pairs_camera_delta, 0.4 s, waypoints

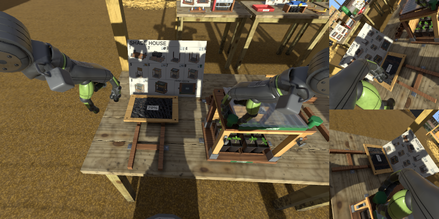R 198 22 434, 0 69 72, -65 -55 53, 20, tips 13 28 124, 24 64 125, 6 61 123, -10 42 56, -22 42 51. L -161 -19 409, -3 66 75, -62 58 -53, 44, tips 16 -17 124, 24 -76 125, 6 -76 125, -10 -40 66, -21 -39 60. Base. Head 2 48. Camera 608, 0 -67 -74

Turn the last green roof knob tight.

R: position x=-1 y=-2 z=+0 rotation rx=+0.0 ry=+29.0 rz=+30.5 grip=-15 thumb thumb_x=+6 thumb_y=+18 thumb_z=-5 index index_x=-1 index_y=-8 index_z=-3 middle middle_x=+0 middle_y=-3 middle_z=-1 ring ring_x=+0 ring_y=+1 ring_z=+0 little little_x=+0 little_y=+0 little_z=+0 | L: position x=+0 y=+0 z=+0 rotation rx=+0.0 ry=+0.1 rz=-0.1 thumb thumb_x=+0 thumb_y=+0 thumb_z=+0 index index_x=+0 index_y=+0 index_z=+0 middle middle_x=+0 middle_y=+0 middle_z=+0 ring ring_x=+0 ring_y=+0 ring_z=+0 little little_x=+0 little_y=+0 little_z=+0 | base forward=+0 left=+0 turn_left=+0.0
